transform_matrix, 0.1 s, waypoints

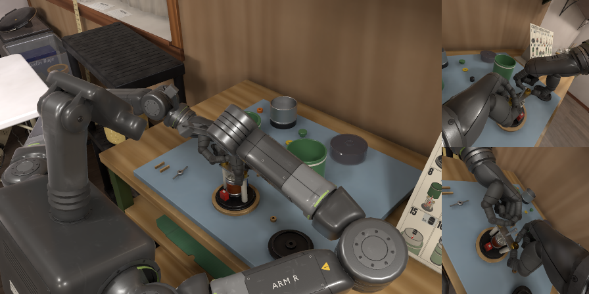R 437 -33 108, 0 0 -100, 88 48 0, 8, tips 19 31 106, 17 64 108, 6 45 70, -10 41 62, -22 41 56. L 433 21 114, -34 -75 -58, -91 42 -1, 0, tips 20 -41 104, 19 -53 105, 7 -43 69, -10 -41 61, -22 -40 56. Base. Camera -84 -587 745, 52 62 -59, 74 -67 -6
right matrix: -0.480 0.877 -0.003 0.437 0.877 0.480 -0.004 -0.033 -0.002 -0.004 -1.000 0.108; gripper: 0.008; thumb: 0.019 0.031 0.106; index: 0.017 0.064 0.108; middle: 0.006 0.045 0.070; ring: -0.010 0.041 0.062; little: -0.022 0.041 0.056
left matrix: -0.248 -0.908 -0.336 0.433 -0.519 0.418 -0.746 0.021 0.818 -0.011 -0.575 0.114; gripper: 0.000; thumb: 0.020 -0.041 0.104; index: 0.019 -0.053 0.105; middle: 0.007 -0.043 0.069; ring: -0.010 -0.041 0.061; little: -0.022 -0.040 0.056
base: 0.000 0.000 0.000

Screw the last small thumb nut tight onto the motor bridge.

right matrix: -0.479 0.878 -0.002 0.438 0.878 0.479 -0.004 -0.033 -0.003 -0.004 -1.000 0.108; gripper: 0.006; thumb: 0.005 0.033 0.106; index: 0.029 0.061 0.109; middle: 0.006 0.045 0.069; little: -0.021 0.041 0.055
left matrix: -0.242 -0.908 -0.343 0.432 -0.522 0.420 -0.742 0.021 0.818 0.000 -0.576 0.106; thumb: 0.017 -0.040 0.105; index: 0.019 -0.054 0.107; middle: 0.007 -0.044 0.068; little: -0.021 -0.040 0.055
base: 0.000 0.000 -0.001
